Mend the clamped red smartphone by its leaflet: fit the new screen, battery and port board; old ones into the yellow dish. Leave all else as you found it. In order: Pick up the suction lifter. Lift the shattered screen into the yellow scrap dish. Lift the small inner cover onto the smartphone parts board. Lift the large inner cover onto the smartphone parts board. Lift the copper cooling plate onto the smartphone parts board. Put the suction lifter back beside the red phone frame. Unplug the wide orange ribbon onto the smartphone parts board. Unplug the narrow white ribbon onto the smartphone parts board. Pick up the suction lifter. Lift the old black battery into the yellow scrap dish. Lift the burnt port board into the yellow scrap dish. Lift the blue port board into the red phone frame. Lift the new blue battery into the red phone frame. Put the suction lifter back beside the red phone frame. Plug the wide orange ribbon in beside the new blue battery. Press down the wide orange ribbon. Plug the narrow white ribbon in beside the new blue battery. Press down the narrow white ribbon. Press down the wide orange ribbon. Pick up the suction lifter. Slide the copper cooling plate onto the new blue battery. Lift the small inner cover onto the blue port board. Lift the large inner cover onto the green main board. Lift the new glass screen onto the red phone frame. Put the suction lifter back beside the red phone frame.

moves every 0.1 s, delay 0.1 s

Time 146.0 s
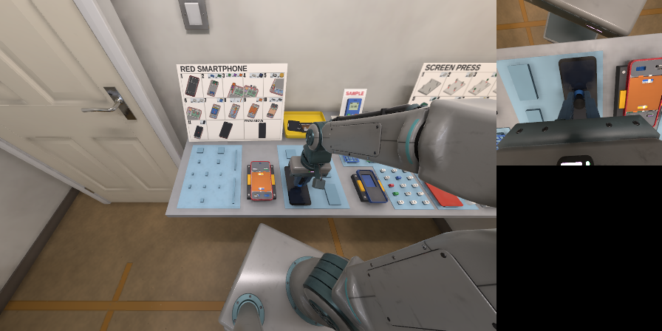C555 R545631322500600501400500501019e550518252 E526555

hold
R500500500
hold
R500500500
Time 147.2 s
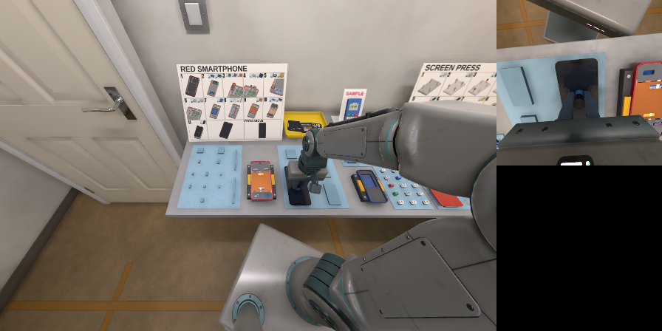C555 R544636321500600501400500501019e547518256 E526555

R500501500
R500499500
R500498500
R500496500
R500490500
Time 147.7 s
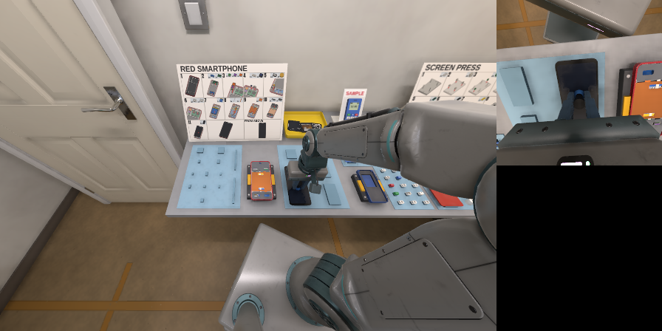C555 R544635321500600501400500501019e548518255 E526555

R497484500
R485479501
R471479503
R457485505
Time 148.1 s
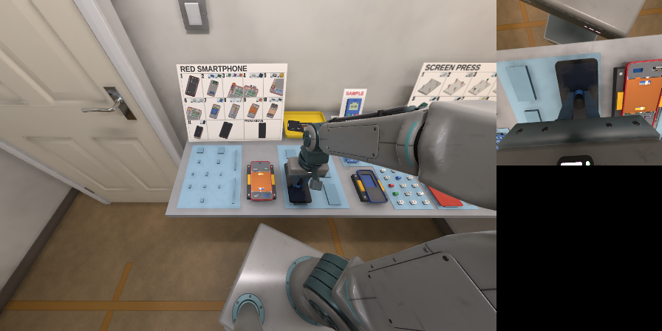C555 R542630321500600501400500501019e551518251 E526555

R451492505
R453497504
R459499504
R467500503
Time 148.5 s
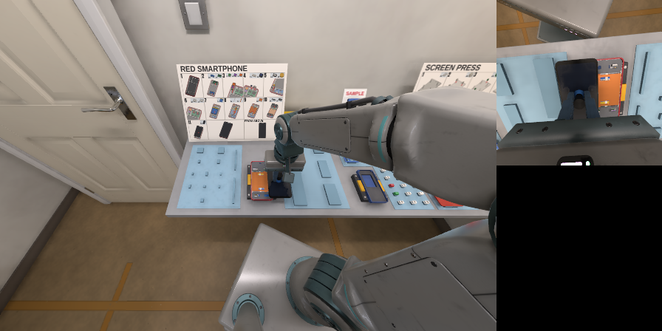C555 R523625323501600501400501501019e547518253 E526555

R474501503
R483501501
R491502501
hold
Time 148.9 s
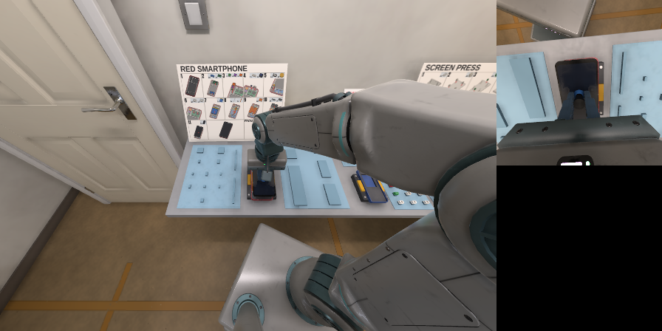C555 R512626324501600501400501501019e541518257 E526555

hold
hold
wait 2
R500505500
R500511500
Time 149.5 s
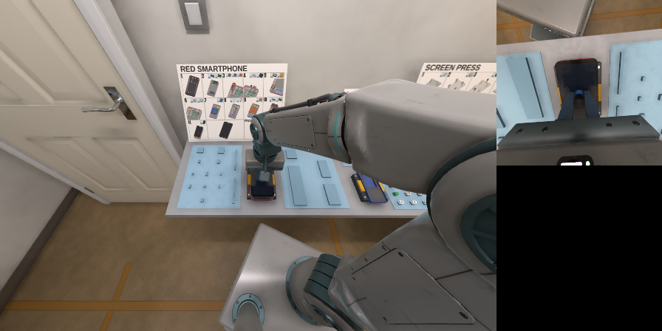C555 R511626325500600501400500501019e541519257 E526555

R500512500
R500509500
R500505499
R500503500
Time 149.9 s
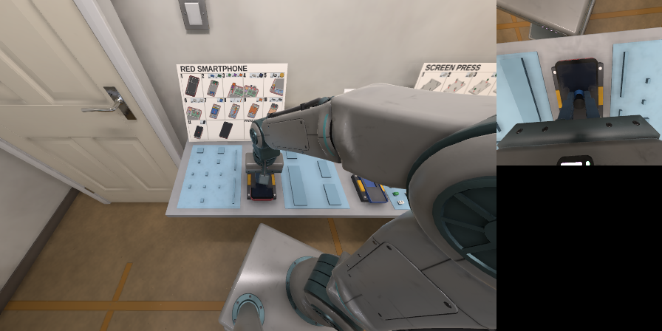C555 R511630325500600501400500501019e538519259 E526555

R500503500
R500503500
R500503500
R500504500
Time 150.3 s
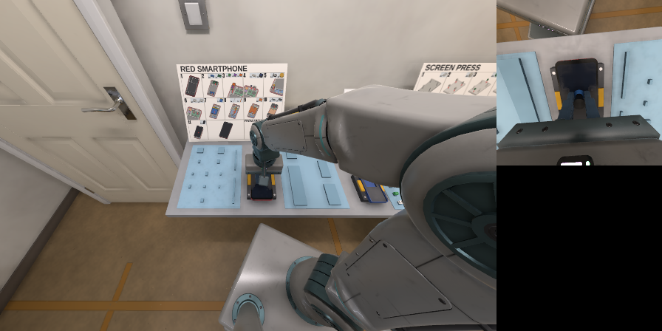C555 R511631325500600501400500501019e538519260 E526555

hold
hold
R501504500500500504500
R501504500500500508500
R501503500500500511500
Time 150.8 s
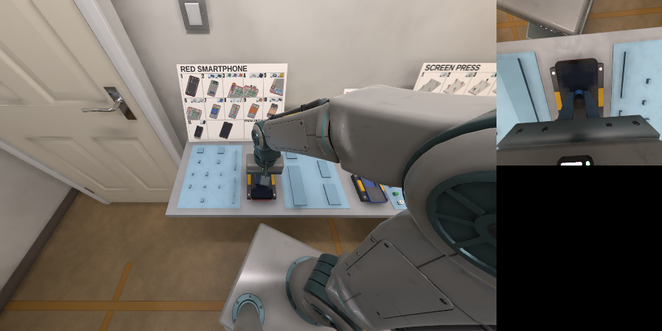C555 R511631325496600501400496501019e538519260 E526555

R501503500500500511500
R500503500500500511500
R500503500500500510500
R500503500500500506500
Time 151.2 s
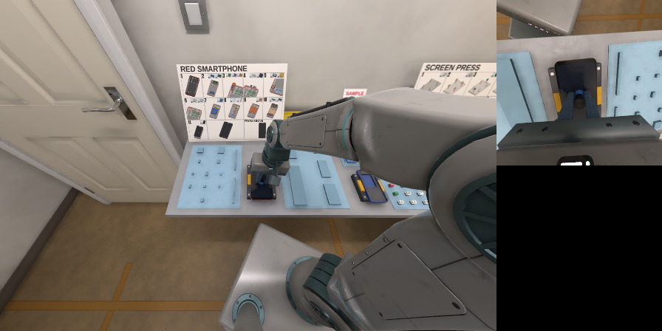C555 R511631325481598501402481501019e541519258 E526555

hold
hold
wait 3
R500501500
R500498500500500499500
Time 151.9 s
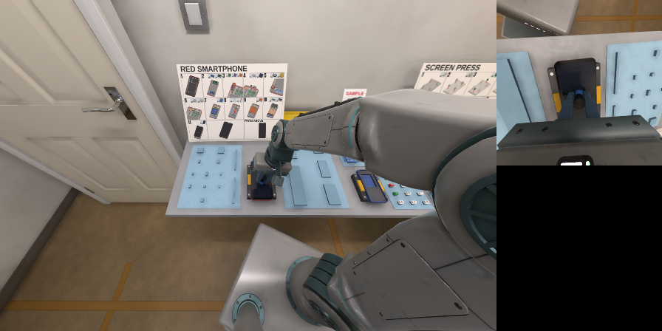C555 R511631325478598501402478501019e542518258 E526555

R500495499500500492500
R500492499500500486500
R499493500500500489500
hold
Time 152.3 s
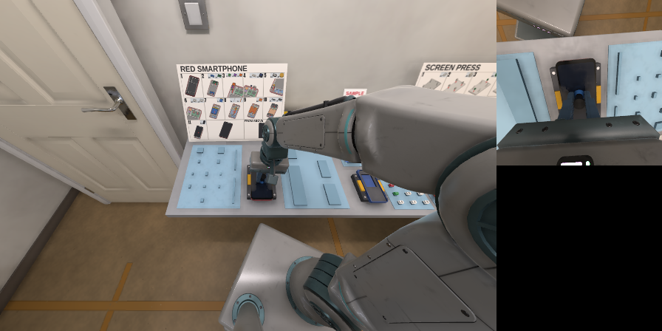C555 R511629324490600501400490501019e542518257 E526555

hold
hold
R499498505
R497496511500500499500
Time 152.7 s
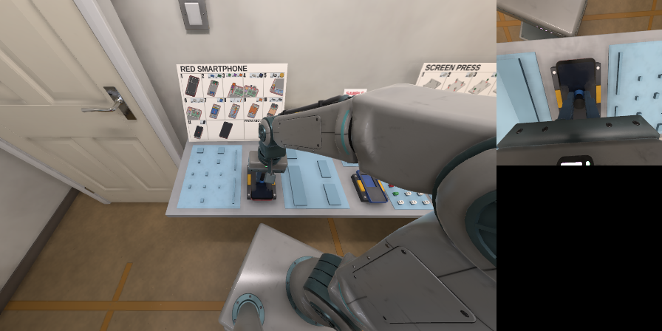C555 R511628325492600501400492501019e542518257 E526555

R493497523
R489499535500500498500
R487501546500500497500
R485502550500500497500
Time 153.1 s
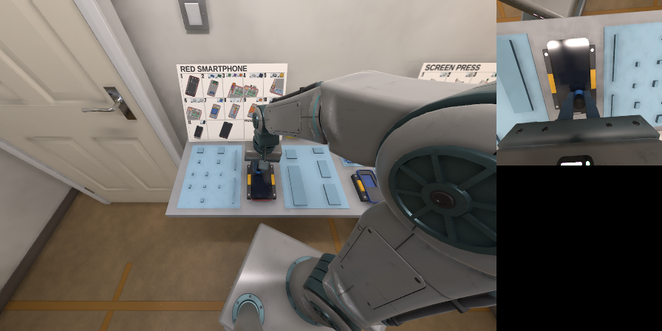C555 R508627336494600501400494501019e536520264 E526555

R485504549500500497500
R486508545501500497500e469519534
R490516534501500497500
R494522521
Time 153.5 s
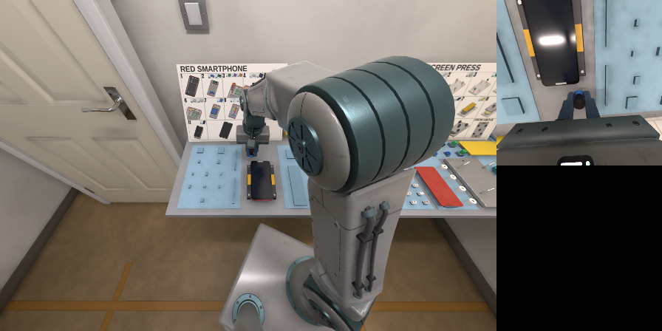C555 R502630356499600500400499501019e522527279 E526555

R498521510
R500517503
R500511500
R500506499500500500517
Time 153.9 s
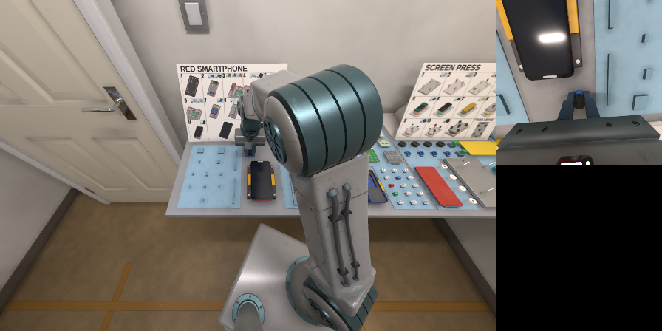C555 R501638360500600501400500501019e517532286 E526555

R500502499
hold
R500500500
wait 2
R500494500
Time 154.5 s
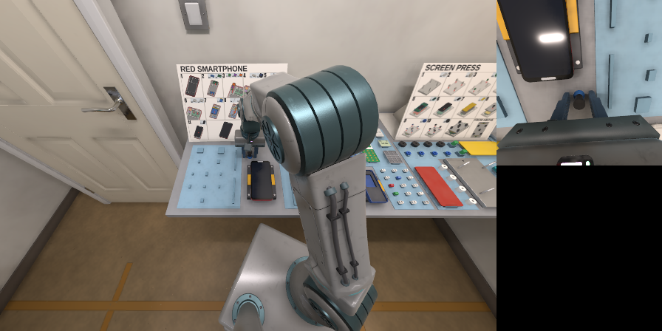C555 R501639359500600501400500501036e517532287 E526555

R500486500
R501472499
R501461498
R502451495
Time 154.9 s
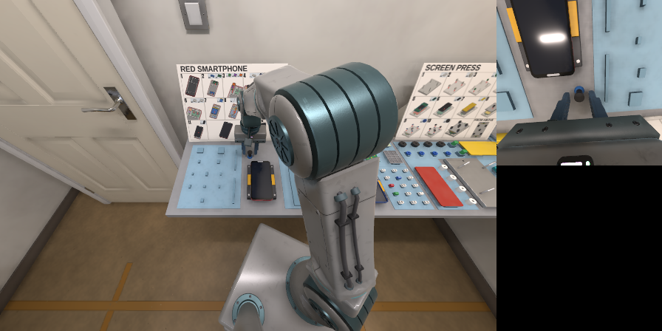C555 R501631359500600501400500501036e519530284 E526555

R504448489500500500540
R508451479500500500540
R512459468500500500540
R515473457499500499515
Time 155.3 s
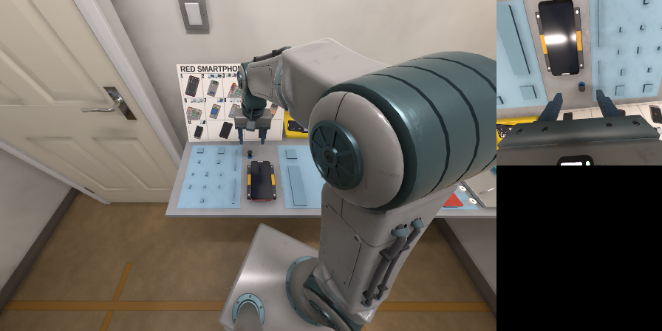C555 R503610353499600501400499501076e526524274 E526555

R517486452
R516495453
R515499458500500500500
R512500465
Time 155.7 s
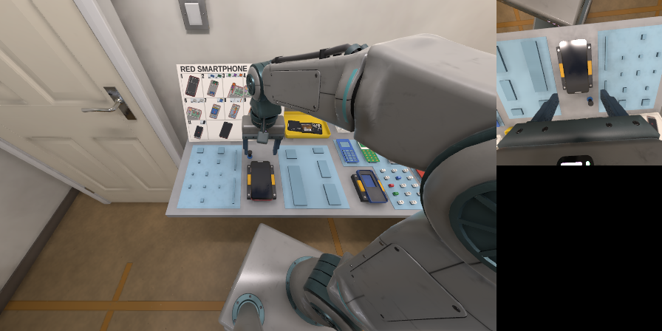C555 R510605334500600501400500501080e540519258 E526555

R509500473
R507500482
R504500489
R502500495
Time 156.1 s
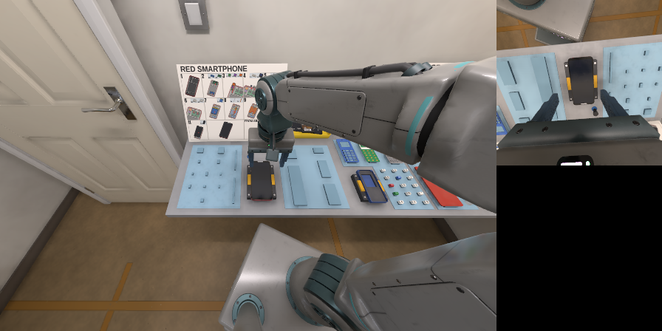C555 R513605324500600501400500501080e550518249 E526555

hold
hold
hold
hold
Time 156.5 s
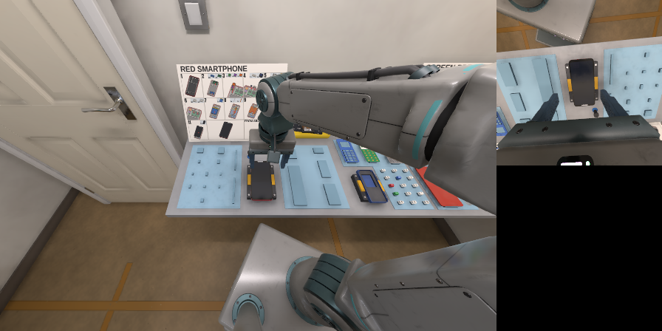C555 R514605323500600501400500501080e551518248 E526555

hold
hold
hold
hold
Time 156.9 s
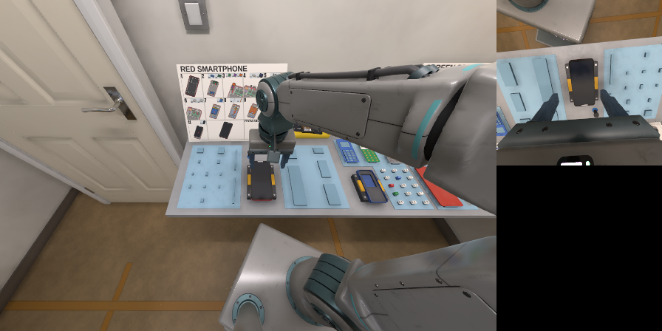C555 R514605323500600501400500501080e551518248 E526555

done
